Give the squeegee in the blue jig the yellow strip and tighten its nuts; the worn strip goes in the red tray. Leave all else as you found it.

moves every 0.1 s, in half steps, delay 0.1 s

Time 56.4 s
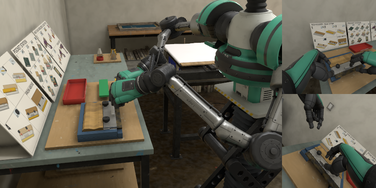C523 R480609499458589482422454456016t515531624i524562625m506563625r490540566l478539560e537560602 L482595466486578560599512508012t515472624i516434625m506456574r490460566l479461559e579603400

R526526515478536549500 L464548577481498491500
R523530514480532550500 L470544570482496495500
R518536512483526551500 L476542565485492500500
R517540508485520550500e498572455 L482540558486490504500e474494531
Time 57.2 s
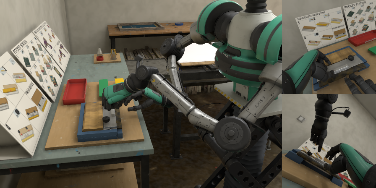C523 R486619503409540485461408493017t515531625i524562625m506563625r490540566l478539560e538585590 L472612491485589542599511513012t515472624i516434625m506456574r490460566l479461560e563601418

R500510500499502512500 L499508512
R502504499
hold
hold
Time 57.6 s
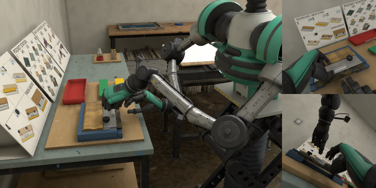C523 R486621503407532486468405495017t515531625i524562625m506563625r490540566l478539560e538589587 L471613493483590540598512514012t515472624i516434625m506456574r490460566l479461560e563602421

hold
R496506500500502500500 L501506502
R491514500 L500514504
R484524498500502500500 L501524506
R479528496500502500500 L501530508
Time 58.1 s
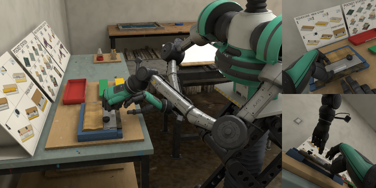C523 R486622503406532487468405495017t515531625i524562625m506563625r490540566l478539560e538589586 L472615493484590540598512514012t515472624i516434625m506456574r490460566l479461560e563602421

R473524494 L502530505
R472516495 L502524504
R472508497 L500516500
R475502498t500504500i500498500m500497500 L500510500t500497500i499503500
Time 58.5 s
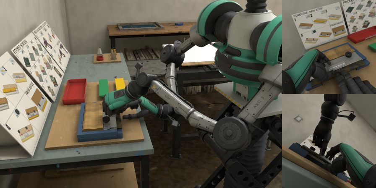C523 R481626503406532487468405495017t515531625i524562625m506563625r490540566l478539560e538592583 L472620494484590540598512514012t515472624i516434625m506456574r490460566l479461560e565604422

R481498497t500506500i500495500m500495500 Lt500495500i500505500
R488500497t500506500m500495500 Lt500495500i500505500
Rt500505500i500495500m500495500 Lt500496500i500507500
Rt500500499i500501500m500497500 Lt500496500i500507500
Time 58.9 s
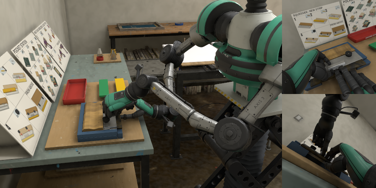C523 R477627502406532487468405495010t515535625i524559625m506560625r490540566l478539560e537591582 L471621494483590540598512514008t515469624i515436626m506456574r490460566l479461560e565604422

Rt501506498i499498499m500498499 Lt500496500i501507499
Rt501512496i499496498m500496497r500500497l501501498 Lt500496500i501509499
Rt502516495i499493498m499494497 Lt500499500i501507499
Rm499494497r500500497l501501497 Lt500494498i501508497m500500499r500500499l500500499
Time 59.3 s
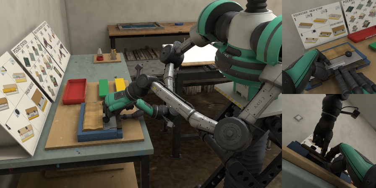C523 R477627502406532487468405495007t515536624i523558625m506558625r490540565l478539559e537592582 L472621494483590540598512514002t515466625i516441626m506456574r490460566l479461560e565604422

Rr500500497 L500504500500500496500t501488496i502513495m500500497r500500497l500500497
Rl500500498 L498502501500500491500t502485494i503516493
Rm500494497r500500497l500500498 L497498499501500488500t501486495i503516494m500500497r500500497
R502500499 L497498499502500486500t501485495i503516494m500500497r500500497l501499498
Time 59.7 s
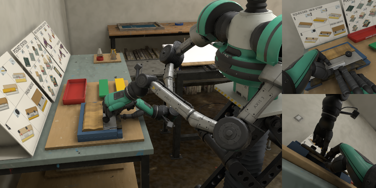C523 R477627502406532487468405495006t515537624i524557625m506558625r490540562l479540556e537592582 L471621494484590541598511514001t515465624i516443626m506456572r490460564l479461558e564603422

R505500502r500501497l500501498 L498496501501500488500m500500497l501499498
R512500503 L498496501501500493500t501489497i501511497m500500497r500500497l501499498
R519500505t501513495r500501497l500501498 Lt501493498i501507498m500500497r500500497l500500498
R525500502e501498502 Lt501492498m500500497l500500498
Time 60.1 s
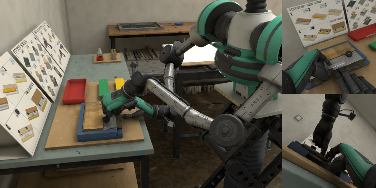C523 R477627502406532487468405495006t515537624i524558625m506558625r490541558l478541554e537592583 L471621494492591541599503514001t515465624i516444626m506456568r490460561l479460555e562602423

R525500502r500501498l500501498 Lm500500497r500499498
R523496503 Ll500499499
R523494503
R519492505
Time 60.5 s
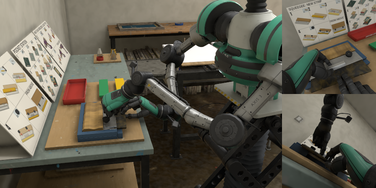C523 R482627503406532487468405495006t515537624i524558625m506558625r490542556l478542551e538591583 L471621494492591542599502514001t515466625i517443626m506456565r490459558l479459553e562602423

R514492502
R510494502
hold
hold
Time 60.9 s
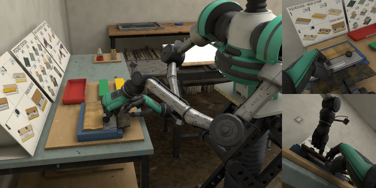C523 R485626503406533487468405495005t515538624i524558625m506558625r490542556l478542551e539591585 L471621494492591542599502514001t515466625i517443626m506456565r490459558l478459553e562602423

Rt501512496i498492497r499501500
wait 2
R502496499
R504492500
R507486501
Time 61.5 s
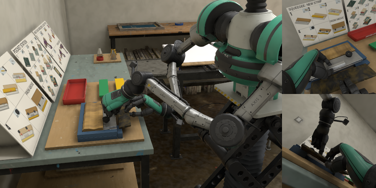C523 R486625503406533487468405495005t515538624i523558625m506558625r490543556l478542551e539591585 L471621494492591542599502514001t515466625i517443626m506456565r490459558l478459553e562602423

R509478505 Lt502491497m500500501r499499500
R509470511
R507466521499500498500
R500468539500500496500
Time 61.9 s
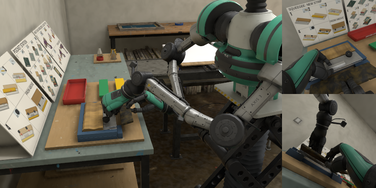C523 R487621505406533487468406495005t515538624i523558625m506558625r490543556l478542551e539589587 L471621494492591542599502514001t515466624i517443626m506456565r490458558l478459553e562602423

R491472559501500493500 Lt502489497i500509497m500499499r500499499
R481478576502502490500 Lt502491498i500507498m500499498l500500499
R477480587501502488500
R469482594501500487500t501511496 Li501506498m500501500
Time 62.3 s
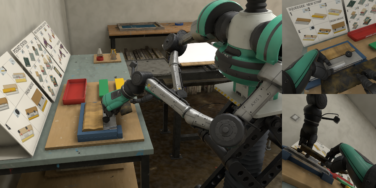C523 R485616517408539488462408494005t515538624i523557625m506558625r490543556l478542551e542580597 L471621494492591542599502514002t515466625i516443626m506455564r490457557l478459552e562602423

R461482596502500484500 Ll501500500
R450482596503500481500 Lm500500501l501500501
R441480594503502481500
R430478594502502479500
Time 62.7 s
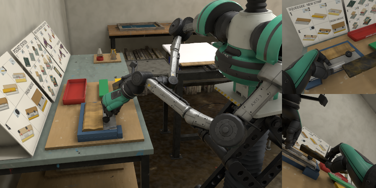C523 R477613536414549489451413493004t514538623i523557625m506558625r490543556l478542551e550564609 L471621494492591542599502514001t515466625i516443626m506456565r490457557l479459552e562602423

R423476593503500477500
R417476589503500477500
R414480584504500479500
R409488571504500479500
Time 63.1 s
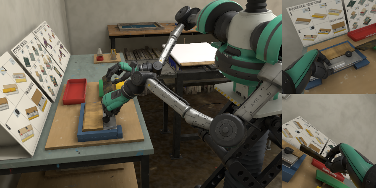C523 R461609554422562490439421492004t514538623i523557625m506558625r490543556l478542551e558550614 L471621494492591542599502514002t515466625i516443626m506455565r490457557l479459552e562602423

R404496560505500481500
R400504546503500481500
R396510537504500483500
R392510532502500484500
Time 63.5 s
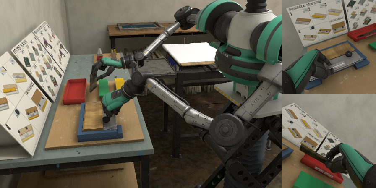C523 R442609566432572491428431490004t514538623i523557625m506558625r490543556l478542551e557550614 L471621494492591542599502514002t515466625i516443626m506455565r490457557l479459552e562602423

R393512530504500483500e438532468
R403512527502500486500
R417508519504500489500
R441510515503500492500
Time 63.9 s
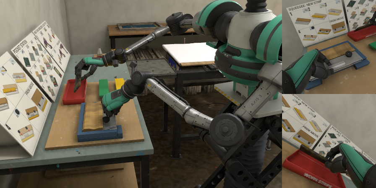C523 R423612573440580491421440489004t514538623i523557625m506558625r490543556l478542551e545556608 L471621494492591542599502514002t515466625i516443626m506455565r490457557l479459552e562602423

R460504509502500495500
R482504504
R493500499
hold
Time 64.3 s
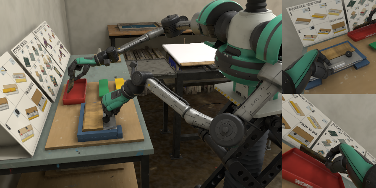C523 R416613575443582492419443489004t514538623i523557625m506558625r490543556l478542551e539558603 L471621494492591542599502514002t515466625i516443626m506455565r490457557l479459552e562602423

Rt501510497m500493497
hold
R499502498
R494510496
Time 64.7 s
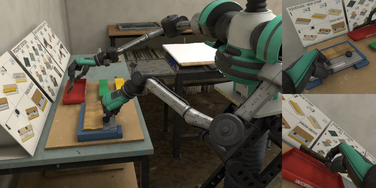C523 R415613575443582492419443489005t514538624i523557625m507558625r490543556l478542551e539558603 L471621494492591542599502514002t515465625i516443626m506455565r490457557l479459552e562602423

R489522496
R484534494
R488538497
R495536498
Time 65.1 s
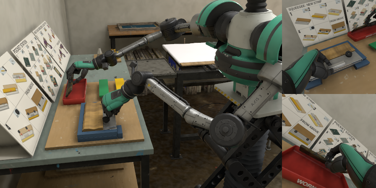C523 R413619574443582492419443489005t514537624i523557625m507558625r490543556l478542551e537562601 L471621494492591542599502514001t515465625i516443626m506455565r490457557l479459552e562602423

R503528501
R509524500t502513496m499495498
R509514500t501506498i500497499m500498499
R509508500t501500500i500501500m501500500
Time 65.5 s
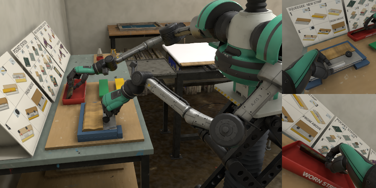C523 R414624574443582492419442489005t514537624i523556625m506557625r490543556l478542551e536567599 L471621494492591542599502514001t515465625i516443626m506455565r490457557l479459552e562602423

R506506499t500499500m500501500
Rt500499500i500502500m500502500
R502502499t500499500i500503500m500503500
Rt500498499i500503500m500503500
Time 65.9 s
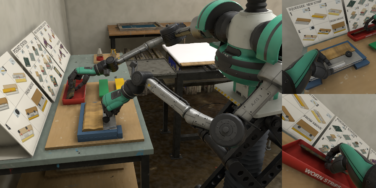C523 R415625574443582492419442489009t514534625i523558625m507558624r490543556l478542551e537568599 L471621494492591542599502514001t515465625i516443626m506455565r490457557l479459552e562602423

hold
Rt500498499
Rt500499500
R500496500
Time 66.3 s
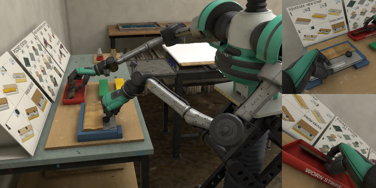C523 R415625574443582492419443489014t514531624i523560625m507561625r490543556l478542551e538568599 L471621494492591542599502514001t515465625i516443626m506455565r490457557l479459552e562602423

hold
Rt500501500
hold
Rt500502500
hold
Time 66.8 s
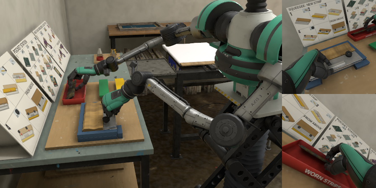C523 R415625574443582492419442489015t514531624i523560625m507561625r490543556l478542551e538568600 L471621494492591542599502514001t515465625i516443626m506455565r490457557l479459552e562602423

hold
R503496501
R504494500
R511486500
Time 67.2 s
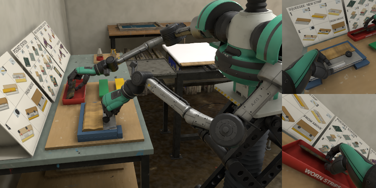C523 R415625574443582492419443489014t514532624i523560625m507561625r490543556l478542551e538568600 L471621494492591542599502514001t515465625i516443626m506455565r490457557l479459552e562602423

R516480502t501501500
R526470504501500502500
R537464505500500504500t500497500i500503500m500503500r500499502l500499502
R552460508500500509500t500496500i500504500m500504500r501497504l500499503e545464537
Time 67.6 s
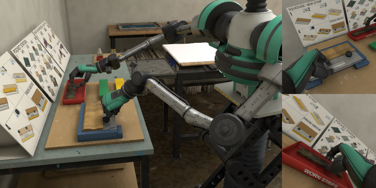C523 R417622574443582492419442489013t515532624i523560625m507561625r490543556l478542551e540564603 L471621494492591542599502514001t515465625i516443626m506455565r490457557l479459552e562602423

R566462510498500514500r500498506l501498505e554462539
R583470514497500519500i501503501m500502501r500499504l501499503e561454539
R596480515496500521500
R607492514496500521500r500500502l500500502
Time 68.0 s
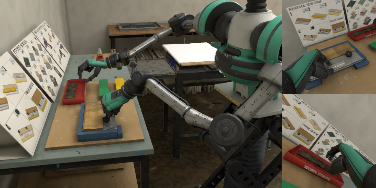C523 R430614576435576492425435490021t515529624i523564625m507565625r490540562l478540556e550557610 L471621494492591542599502514001t515465625i516443626m506455565r490457557l479459552e562602423

R613504514496498521500
R616510515494498522500r500500502
R616514515494500522500r500500502l500500501
R616516515496500521500r500500502
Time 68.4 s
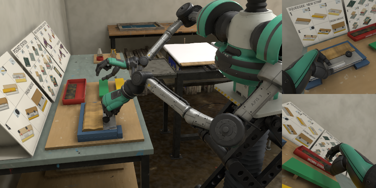C523 R449612579426566491435425490022t515529624i524566626m507565625r490540563l478540557e560545615 L471621494492591542599502514001t515465625i516443626m506455565r490457557l479459552e562602423

R614514516496500521500r500500502l501500501
R603512516497500519500
R589512513496500517500
R565510509499500513500l500499501
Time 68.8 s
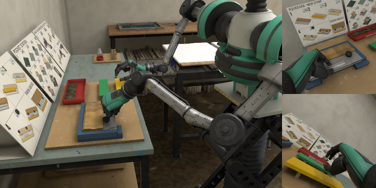C523 R474615582416553489448415493022t515529624i524566626m507565625r490540566l479540559e564540615 L471621494492591542599502514001t515465625i516442626m506455565r490457557l479459552e562602423

R542508506500500509500
R521504502
hold
hold
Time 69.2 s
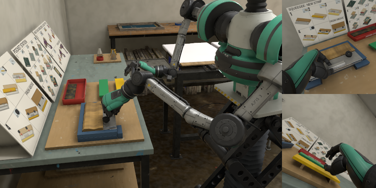C523 R483616583413547489453412493022t515529624i524566626m507565625r490540566l478539560e564541615 L471621494492591542599502514001t515465625i516443626m506455565r490457557l479459552e562602423

hold
hold
hold
R500502500
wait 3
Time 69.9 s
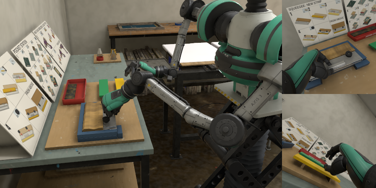C523 R483616583413547489453412493022t515529624i524566626m507565625r490540566l478539560e564541615 L471621494492591542599502514001t515465625i516443626m506455565r490457557l479459552e562602423

R501508502499498503500
R499520503
R498536501500498504500
R496546500499500507500
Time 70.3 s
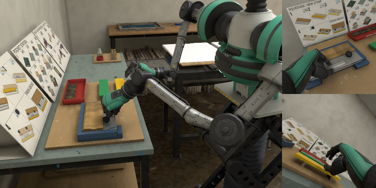C523 R483618583412546488454411493022t515529624i524566626m507565625r490540566l478539560e563543615 L471621494492591542599502514001t515465625i516443626m506455565r490457557l479459552e562602423

R489544500499500507500
R482534499
R477518497
R474508496500500500500t500502500i500496500m500497500
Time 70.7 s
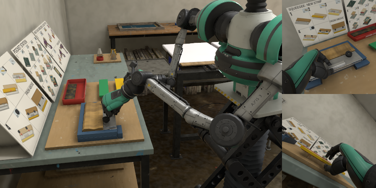C523 R481627583410543487458410493022t515529624i524566626m507565625r490540566l478539560e560553614 L471621494492591542599502514001t515465625i516443626m506455565r490457557l479459552e562602423

R479502496t500504500i500494500m500495500
R486500498i500493500m500494500
R493500499t500504501i500493500m500494500
Rt500504500i500493499m500494499
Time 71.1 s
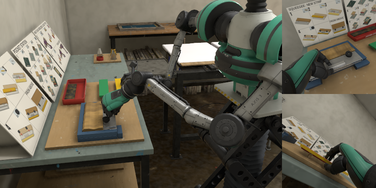C523 R477627582410543487458410494012t515532624i524559626m507560626r490540566l478539560e559555614 L471621494492591542599502514001t515465625i516443626m506455565r490457557l479459552e562602423

Rt500505500m500494500
Rt500504499i499497499m499498499
Rt501510497i498495498m499496498r500500498l501500498
R500498500t502515494i498492497m499494496r500500497
R500492500t502515495l501500497
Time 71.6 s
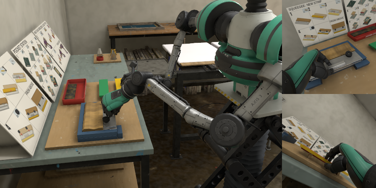C523 R477627582410543487458409494008t515534625i524557626m506557626r490540565l479539559e559555614 L471621494492591542599502514001t515465625i516443626m506455565r490457557l479459552e562602423

R502484499m500493496r500500497l501500497
R502474495t501512496i498491497r500500497
R504466483501500502500r500500497l500500498
R507464466i498492497r500500497l500500498
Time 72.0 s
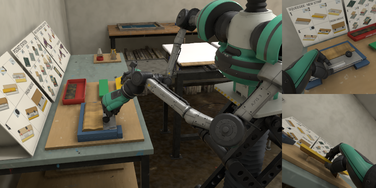C523 R477625582411543487458410494005t515536624i524556626m507556625r490540562l479539556e560553614 L471621494492591542599502514001t515465625i516443626m506455565r490457557l479459552e562602423

R513468444499500503500
R516474421499500503500r500501497l500501498
R518482402498500505500
R519488389499500507500
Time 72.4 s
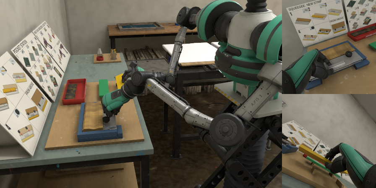C523 R479618570410541488459409494004t515536624i524555625m507556625r490540558l479540553e560551615 L471621494492591542599502514001t515465625i516443626m506455565r490457557l479459552e562602423

R520494382r500501499l500501499
R519498378500498504500
R520500377500498504500e465572470
R520500376499498507500r499501499l500501499
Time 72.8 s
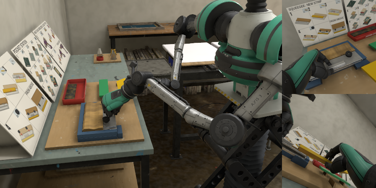C523 R482617549409539488462408494004t515536624i524555625m507556625r490541557l478541552e556561612 L471621494492591542599502514001t515465625i516443626m506455565r490457557l479459552e562602423

R517498379
R516500386500498504500
R513502396500498504500r500501499
R512504407500500504500
